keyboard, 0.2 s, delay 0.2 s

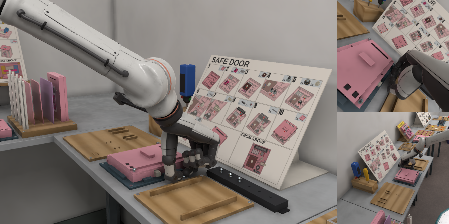R 39 371 794, -1 100 1, 70 0 72, 0, tips 25 52 154, 26 81 157, 9 62 100, -14 57 89, -30 56 80. Base. Camera 362, 0 25 97, 100 -1 0

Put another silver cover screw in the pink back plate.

> r2
